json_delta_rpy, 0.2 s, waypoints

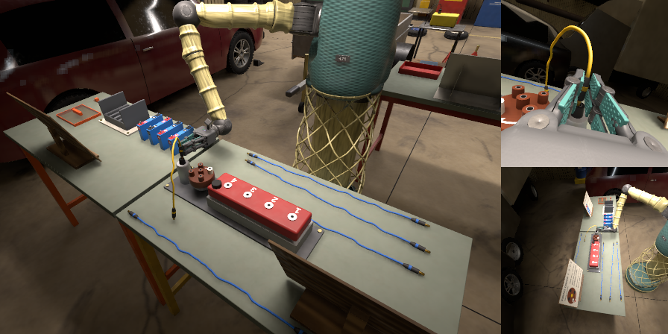R 734 -497 172, 97 -24 6, -24 -97 1, 13. Camera 1478 141 815, -71 -33 -63, -40 92 -4

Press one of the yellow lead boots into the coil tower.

{"arm": {"position": {"x": 2.9, "y": -0.9, "z": -2.3}, "rotation": {"roll": 0.2, "pitch": 0.7, "yaw": 0.0}, "grip": 0.00}}
